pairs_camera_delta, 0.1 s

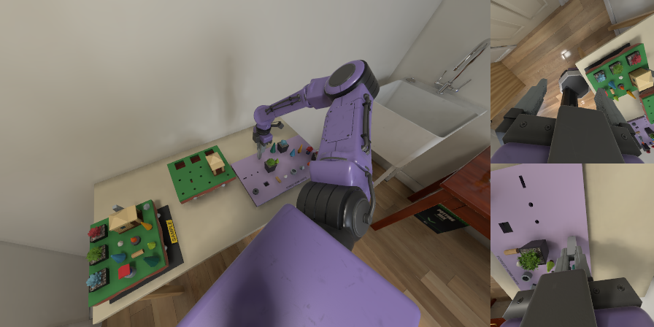R 81 -74 843, 0 61 79, -50 -69 53, 14. L -523 311 237, 0 60 80, 26 -77 58, 94. Base. Head -45 53. Camera 718, 0 -60 -80

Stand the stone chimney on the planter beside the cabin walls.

R: position x=-16 y=-14 z=-30 rotation rx=+0.0 ry=+0.0 rz=+0.0 grip=-14 | L: position x=+0 y=+0 z=+0 | base forward=+0 left=+0 turn_left=+0.0
